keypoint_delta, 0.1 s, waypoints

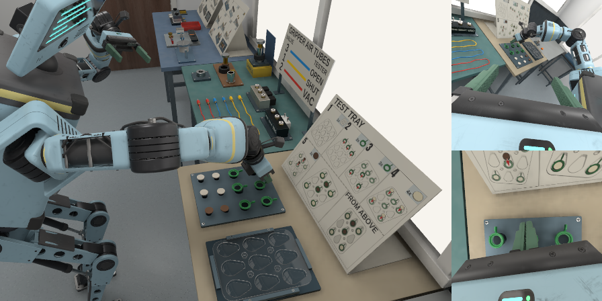R 133 704 730, 41 89 17, 39 0 -92, 1. L -313 438 1039, 65 35 -68, -59 -35 -73, 110. Base. Camera 735, 0 63 78, 100 0 0

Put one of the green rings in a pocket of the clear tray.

R506473460501500498498500506 B500500500
